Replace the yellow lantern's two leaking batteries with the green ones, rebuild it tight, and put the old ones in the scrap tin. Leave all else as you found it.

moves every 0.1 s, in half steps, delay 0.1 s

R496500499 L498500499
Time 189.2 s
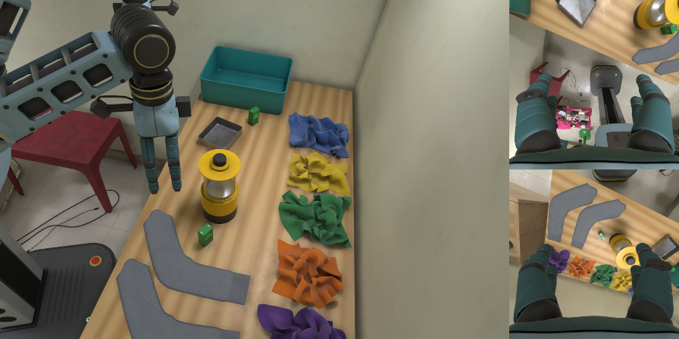C549 R469617353500600500480500598112t519434631i519566631m481566631r481434631e405590320 L441622441500600500520500402112t519566631i519434631m481434631r481566631e370587463

B501501496
B503505486
B506510472
L498500501 B509515459
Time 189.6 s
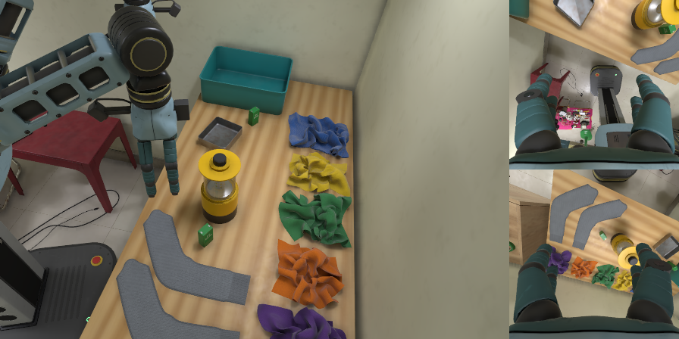C549 R468617349500600500484500599112t519434631i519566631m481566631r481434631e403590320 L444622438500600500516500401112t519566631i519434631m481434631r481566631e375587463

B512519448
B514522438
R498498501 B516524431
B517526427
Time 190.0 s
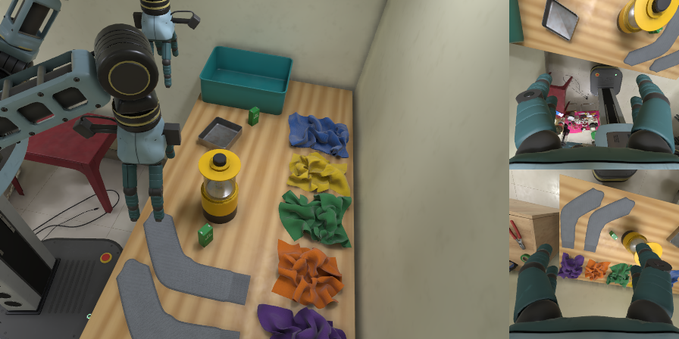C549 R465618335500600500502500600112t519434631i519566631m481566631r481434631e396590317 L458622427500600500498500400112t519566631i519434631m481434631r481566631e394587464

B518526426
B517526427
B516524431
B514522438
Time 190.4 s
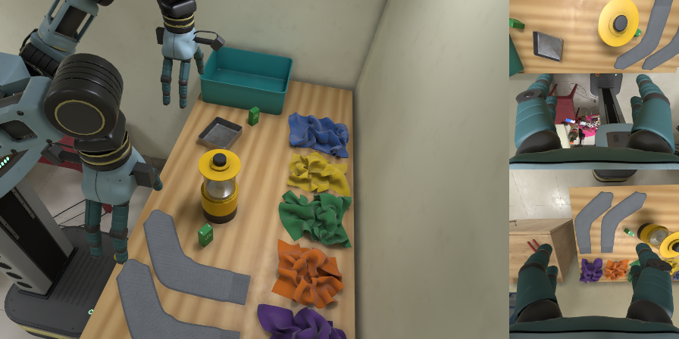C549 R459618318500600500524500597112t519434631i519566631m481566631r481434631e387590316 L471622410499600500476500403112t519566631i519434631m481434631r481566631e417587459

B512519447
L496498499 B509515458
B507510471
B504505486
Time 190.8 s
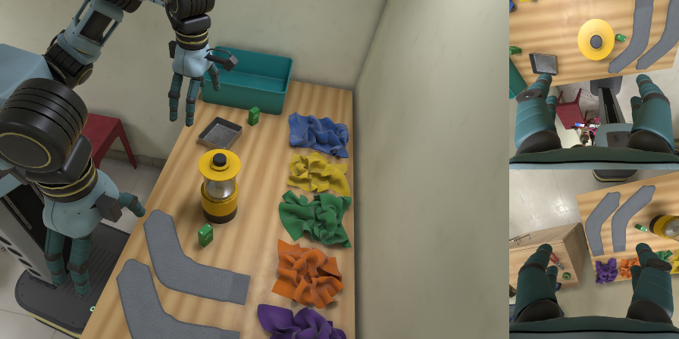C549 R453617309500600500537500593112t519434631i519566631m481566631r481434631e382590316 L478622398499600500463500407112t519566631i519434631m481434631r481566631e430587455

hold
hold
hold
L498500499
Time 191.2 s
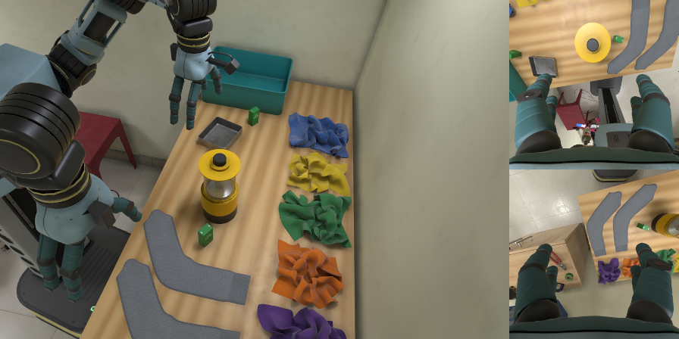C549 R453617308500600500537500593112t519434631i519566631m481566631r481434631e382590316 L477622397500600500463500407112t519566631i519434631m481434631r481566631e430587454

L497506495495504503500
L492512485485508508500
L482516474471512513500e508508523
L472520461457516519500e509510534
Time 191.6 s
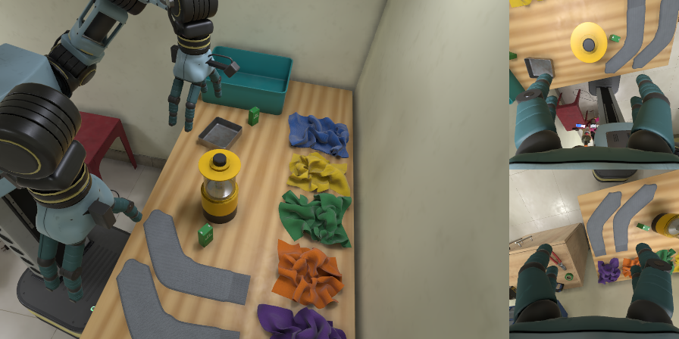C549 R453618308500600500537500593112t519434631i519566631m481566631r481434631e382590316 L477624395496600493460492409112t519566631i519434631m481434631r481566631e432588456

L462518450443520523500e510516544
L453510439430520528500e515524556
L445496430415516534500e516532567
L442472427404508539500e515538579
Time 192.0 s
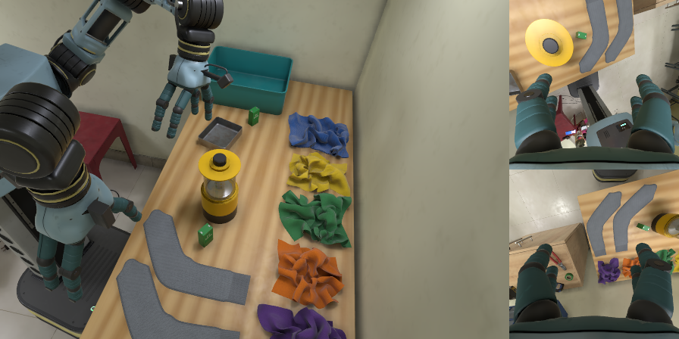C549 R453617308500600500537500593112t519434631i519566631m481566631r481434631e382590316 L469626384479589460454455423112t519566631i519434631m481434631r481566631e433591465

L445444428392498542500e513546587
L461412439384482548500e509554594
L487384457383462554500e504562597
L526364482390440566500e498566595
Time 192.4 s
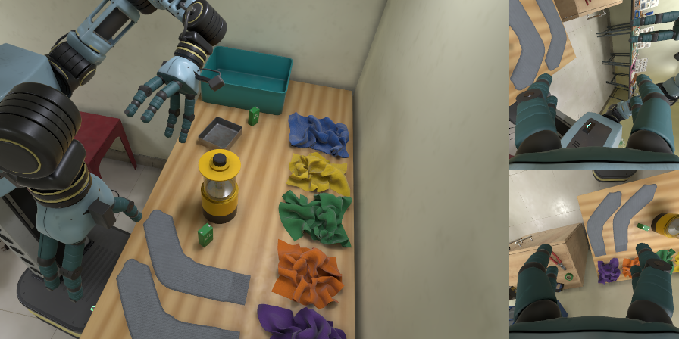C549 R453617308500600500537500593112t519434631i519566631m481566631r481434631e382590316 L462613372466541416476409465112t519566631i519434631m481434631r481566631e434599479

L570358511400422580500e491566589
L611366542417412595500e486560577
L638386570431408611500e484554564
L650416594443410627500e483546553
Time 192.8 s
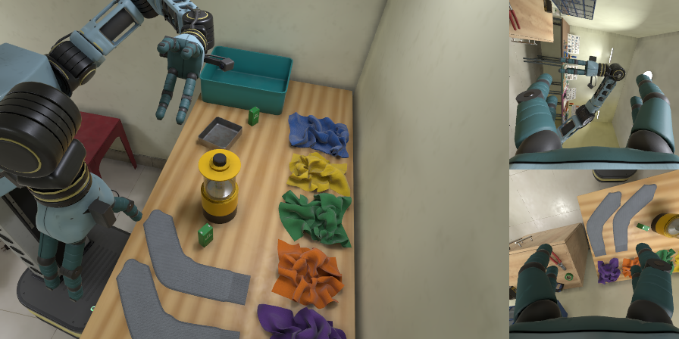C549 R453617308500600500537500593112t519434631i519566631m481566631r481434631e382590316 L478588375506485401529406516112t519566631i519434631m481434631r481566631e432608492

L643454611450416640500e481538545
L621494622456424648500e483532537
L586538622463434654500e485528531
L545578613475444653500e487522523
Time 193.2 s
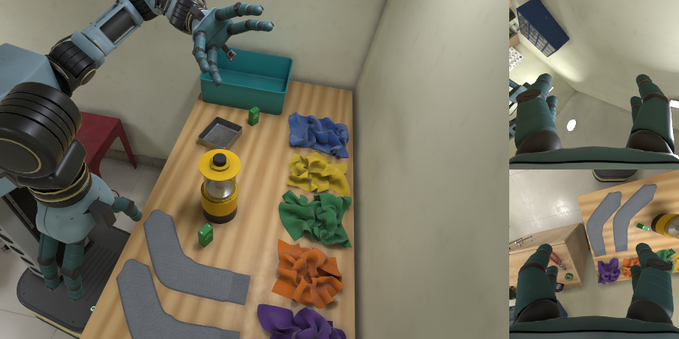C549 R453617308500600500537500593112t519434631i519566631m481566631r481434631e382590316 L502585394561490421571461559112t519566631i519434631m481434631r481566631e429613499

L506614595496452645500e493508510
L475640568532468628500
L461656535577494603500
L466648503607528570500
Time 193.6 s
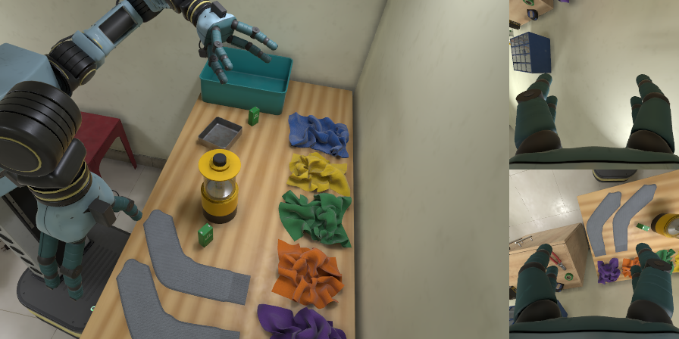C549 R453617308500600500537500593112t519434631i519566631m481566631r481434631e382590316 L502607408563547439567506574112t519566631i519434631m481434631r481566631e429613500

L477628477615558541500e549432391
L487602465606578522500e549438379
L488582461592586514500e543448377
L486566461577586514500e536462379
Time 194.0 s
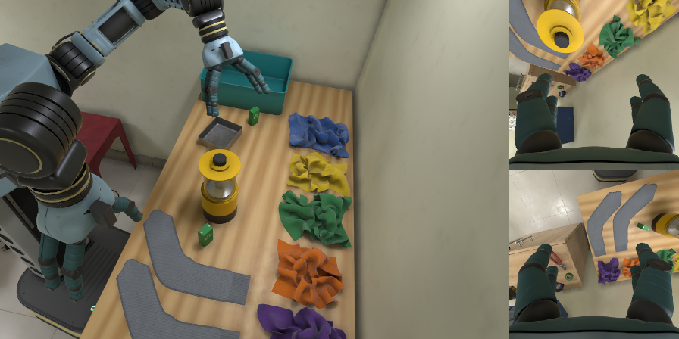C549 R453618308500600500537500593112t519434631i519566631m481566631r481434631e382591316 L499628404532588465590483540112t519566631i519434631m481434631r481566631e436603482

L482556462565584514500e531474384
L477546462554580515500e524484393
L477538464543574516500e520492402
L476530466535566516500e514498413
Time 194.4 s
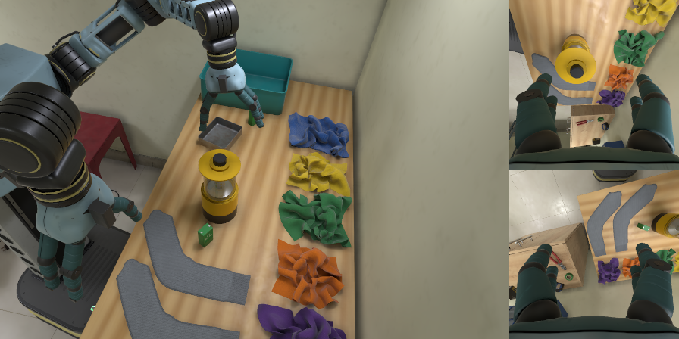C549 R453617308500600500537500593112t519434631i519566631m481566631r481434631e382590316 L495637398512598486598486488112t519566631i519434631m481434631r481566631e441600464

L475524470527556514500e511500426
L476518475520548512500e507502438
L481514480514538510500e503504451
L485510485510526509500
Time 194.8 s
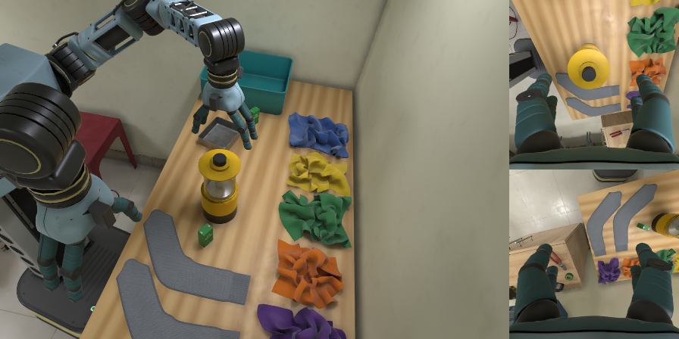C549 R453617308500600500537500593112t519434631i519566631m481566631r481434631e382590316 L492641394502600498591497458112t519566631i519434631m481434631r481566631e442600453

L490504491505516505500
hold
hold
hold
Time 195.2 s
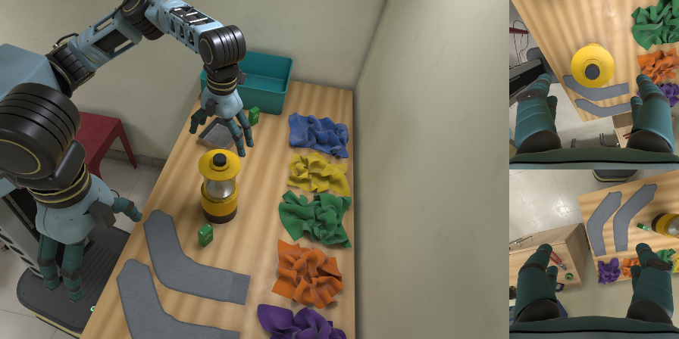C549 R453617308500600500537500593112t519434631i519566631m481566631r481434631e382590316 L491641393499600500587501451112t519566631i519434631m481434631r481566631e442600451

hold
hold
hold
L496498501
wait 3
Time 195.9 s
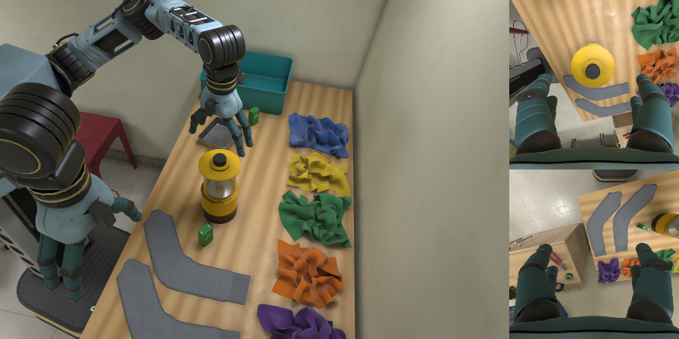C549 R453617308500600500537500593112t519434631i519566631m481566631r481434631e382590316 L491641393499600500587501452112t519566631i519434631m481434631r481566631e442600451

L498500501
R501504504
R511518512505498497500
R529540529510496493500
R550568552520492489500
R569596578529490485500
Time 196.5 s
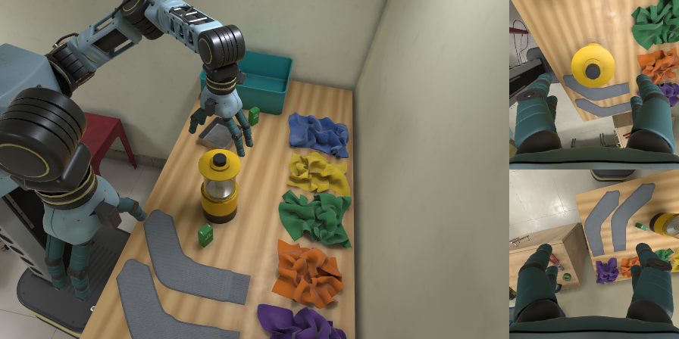C549 R456621311502600503536496593112t519434631i519566631m481566631r481434631e383592315 L491641393499600500587500452112t519566631i519434631m481434631r481566631e442600451

R581618610543492481500
R586632645556496478500
R580634679569502476500
R568624706581510477500
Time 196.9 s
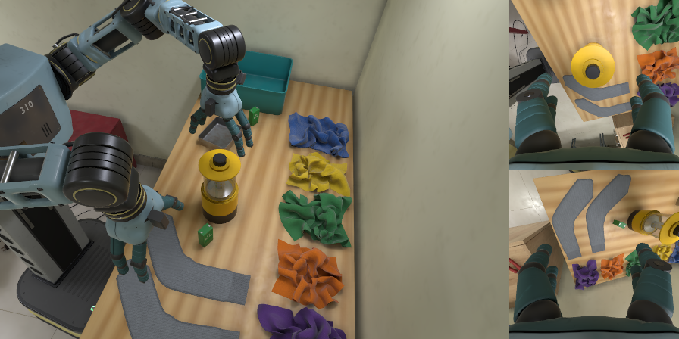C549 R470641330511596527530471591112t519434631i519566631m481566631r481434631e389600311 L491641393499600500587501452112t519566631i519434631m481434631r481566631e442600451

R551604724595522481500
R531574729605536490500e528598454
R513540718612548501500e522608452
R501508694613558511500e515614454
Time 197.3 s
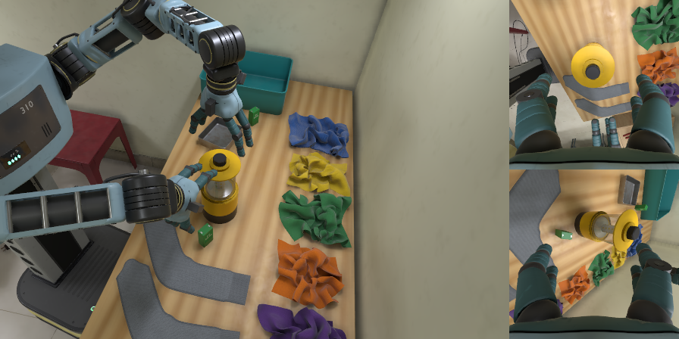C549 R480658368525568569536428559112t519434631i519566631m481566631r481434631e394615305 L491641393499600500587501452112t519566631i519434631m481434631r481566631e442600451

R491486656614566522500
R487474613611572535500
R481472567603576546500
R478480527593576553500
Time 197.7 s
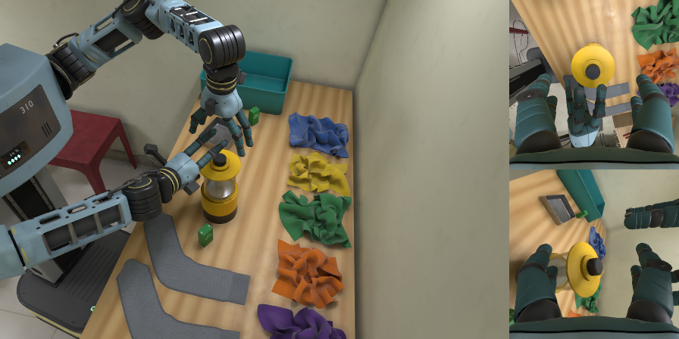C549 R480655394549523584557418490112t519434631i519566631m481566631r481434631e395632299 L491641393499600500587501452112t519566631i519434631m481434631r481566631e442600451

R472494496584574557500
R463508475572570560500
R457522461562564559500
R451530453551556556500
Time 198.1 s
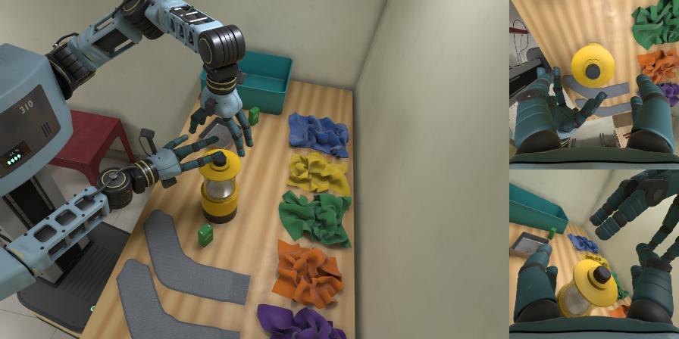C549 R476654394576509564561457433112t519434631i519566631m481566631r481434631e391649295 L491641393499600500587501452112t519566631i519434631m481434631r481566631e442600451

R449534452540548551500e471568492
R452534455531542544500e474556495
R457530463523532536500e478546498
R464524473516524525500
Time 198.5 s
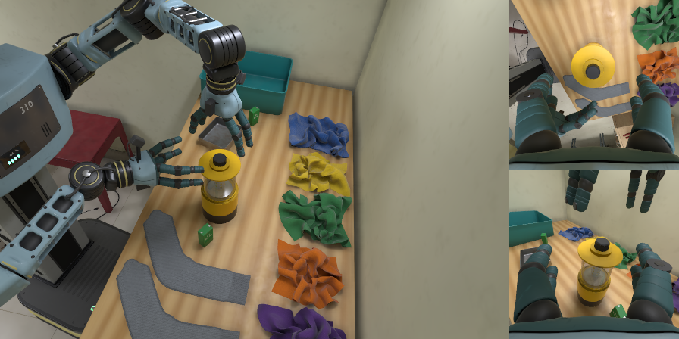C549 R469660386587520545547491412112t519434631i519566631m481566631r481434631e386659294 L491641393499600500587501452112t519566631i519434631m481434631r481566631e442600451

R476516483508516515500
hold
hold
hold
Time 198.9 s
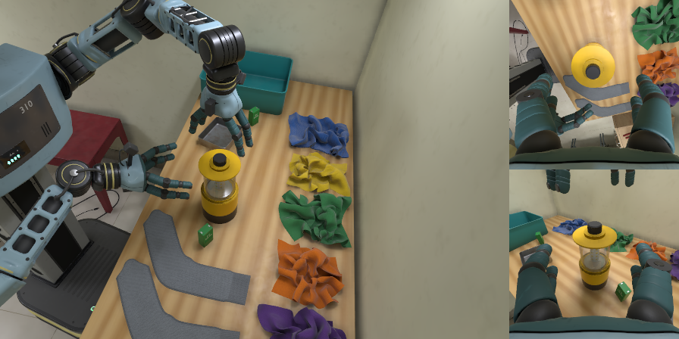C549 R465663383589525538540500408112t519434631i519566631m481566631r481434631e385662294 L491641393499600500587501452112t519566631i519434631m481434631r481566631e442600451

hold
hold
hold
R496498499
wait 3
R499508502
R501520502e494526507
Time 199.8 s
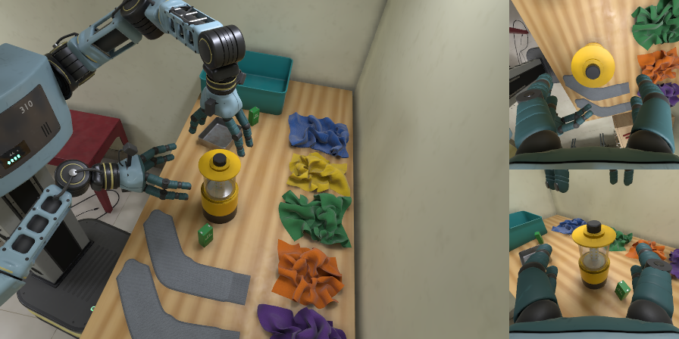C549 R465663383589526538539500408112t519434631i519566631m481566631r481434631e385662293 L491641393499600500587501452112t519566631i519434631m481434631r481566631e442600451

R505544505e488548513
R509564505499500502500e482560518
R511582505e475572524
R512590508e472570525
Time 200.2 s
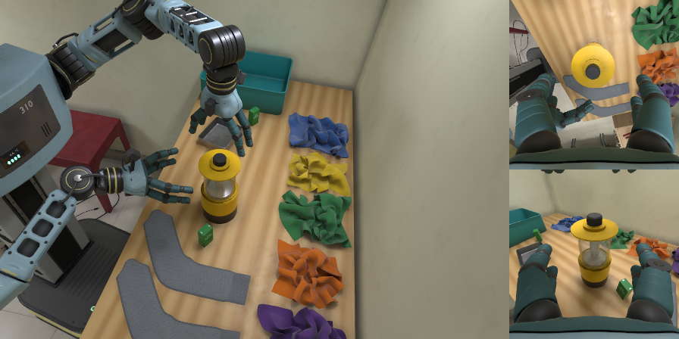C549 R466670383589526538540500408112t519434631i519566631m481566631r481434631e382671296 L491641393499600500587501452112t519566631i519434631m481434631r481566631e442600451

R510586507
R509574507
R507554504
R503536503
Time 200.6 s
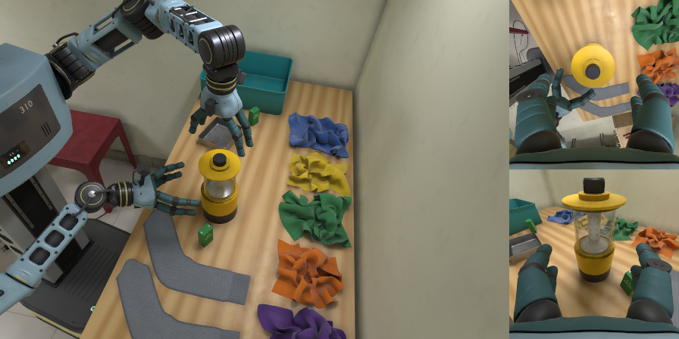C549 R469684384589526538540500408112t519434631i519566631m481566631r481434631e379679300 L491641393499600500587501452112t519566631i519434631m481434631r481566631e442600451

R501520502
hold
hold
R498500499
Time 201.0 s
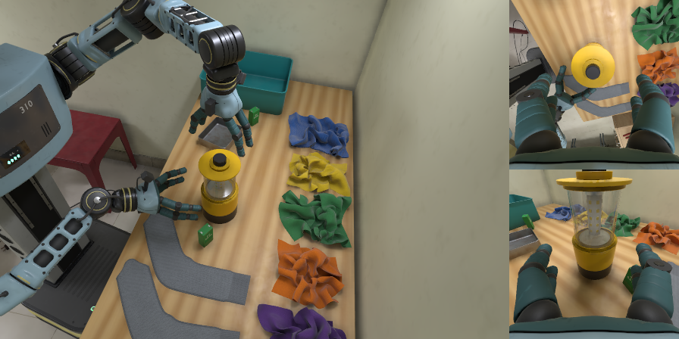C549 R469688385589526538540500408112t519434631i519566631m481566631r481434631e378681301 L491641393499600500587501452112t519566631i519434631m481434631r481566631e442600451

hold
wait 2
R505502504 L496512501t500494500i500506500m500506500r500494500
R513506506 L495528503502500499500t500488500i500512500m500512500r500488500
R528514512 L495552505t500488500i500512500m500512500r500488500
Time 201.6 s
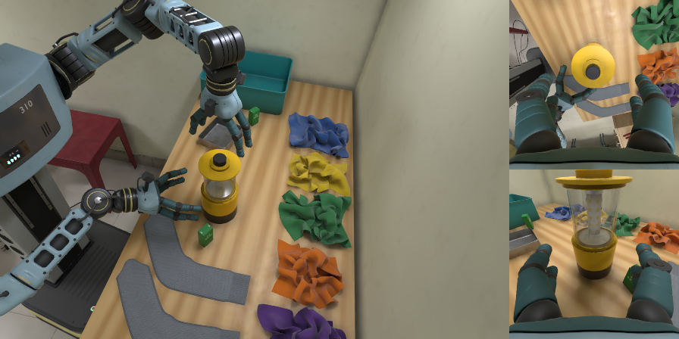C549 R470688385589526538539500408112t519434631i519566631m481566631r481434631e379681301 L490643393499600500587500451104t519560631i519439631m481439631r481561631e443600452

R543520518e517520536 L495570505t500489500i500511500m500511500r500489500
R553526525 L496572505t500493500
R557530527 L497564503t500491500i500514501m500514501r500486501
R553528525 L497548503t500497500i500503500m500503500r500497500
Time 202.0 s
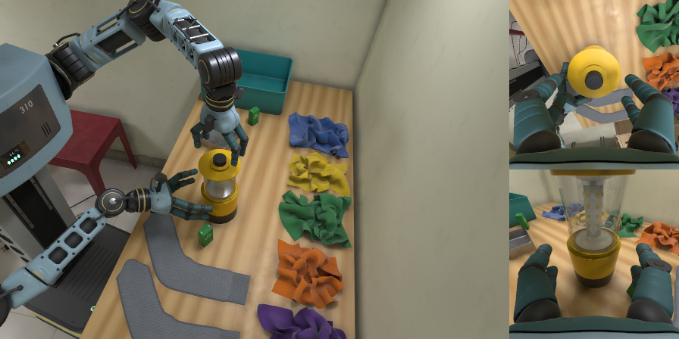C549 R479693389589527538540500408112t519434631i519566631m481566631r481434631e382684308 L490654394500600501588501452081t519548631i519451632m481451632r481549632e445604455

R548526522 L496532501
R540522520 Lt500486499i500520498m500520498r500481498
R533518516 Lt500500499i500500499m500500499r500501500
R523512513 Lr500502499
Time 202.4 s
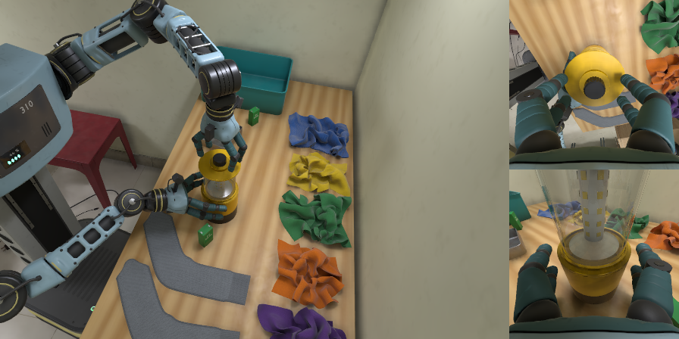C549 R486697392589526538540500408112t519434631i519566631m481566631r481434631e386685315 L490659394500600501587501452060t519539631i519463631m481463631r481538632e445605456

R517508507 Lt500507500
hold
Li500498500m500498500
Lr500501500
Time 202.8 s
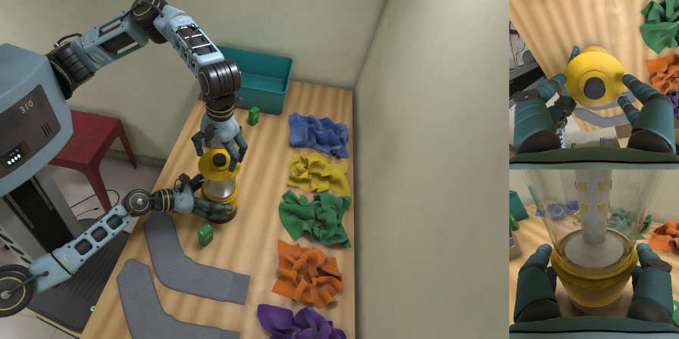C549 R489698393589526538539500408112t519434631i519566631m481566631r481434631e387685317 L490659394500600501587501452076t519546631i519454631m481454631r481546631e445605456

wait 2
Rt500505500i500495500m500495500r500505500 Lt500488500i500512500m500512500r500488500
L498500499
Rt500505500i500495500m500495500r500505500 Lt500488500i500512500m500512500r500488500
Rt500505500i500496500m500496500r500504500 Lt500488500i500512500m500512500r500488500
Rt500505500i500495500m500496500r500505500 Lt500488500i500512500m500512500r500488500
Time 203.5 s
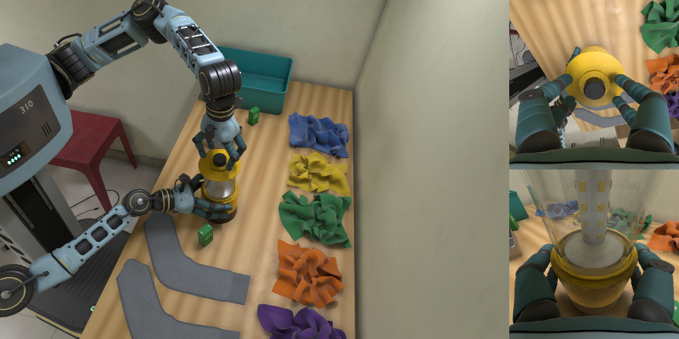C549 R489698393589527538539500408106t519439631i519561631m481561631r481439631e387685317 L490659394500600501587501452052t519533631i519465631m481465631r481535631e445605456

Rt500499500i500501500m500496500 Lt500490500i500512500m500512500r500488500
Ri500501500m500501500r500501500 Lt500494499i500510498m500510498r500490498
Rt500512502i500482503m500484503r500516503 Lt500497500i500504500m500504500r500496500
Rt500525502i500463502m500466502r500534502 Lt500492498i500511497m500511497r500489497
